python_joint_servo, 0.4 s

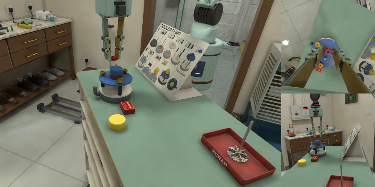R joints 24 35 99 -1 46 96, 740 -323 191, 0 -1 -100, -87 49 0, 38. Torso joints 158. Camera 1507 66 499, -82 -26 -50, -35 93 8
arm.servo_j([0.422, 0.611, 1.726, -0.015, 0.803, 1.671])
arm.gripper.move(0.038)
torso.move(0.158)

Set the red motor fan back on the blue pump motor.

arm.servo_j([0.388, 0.606, 1.686, 0.001, 0.850, 1.693])
arm.gripper.move(0.001)
